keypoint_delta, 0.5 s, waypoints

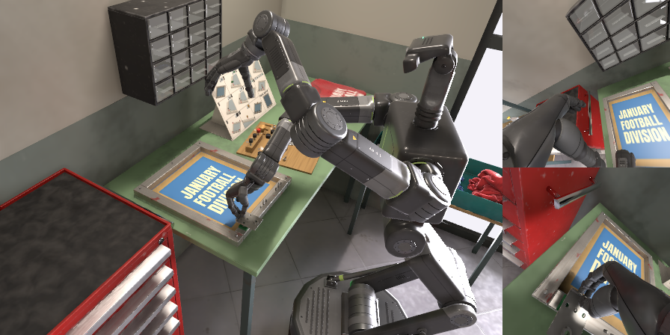R 5 911 916, 15 98 -11, -86 19 48, 0, tips 15 38 124, 23 53 125, 6 53 125, -10 43 56, -22 42 51. L -35 500 992, 0 100 0, 98 0 -19, 96, tips 15 12 123, 21 -106 124, 4 -106 125, -13 -107 122, -28 -104 102. Base. Camera 975, 3 61 79, 100 -5 0

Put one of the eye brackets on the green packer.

R500509500496501502504500498t501510497i499494498m500496498r500500500l501499501 B500500500
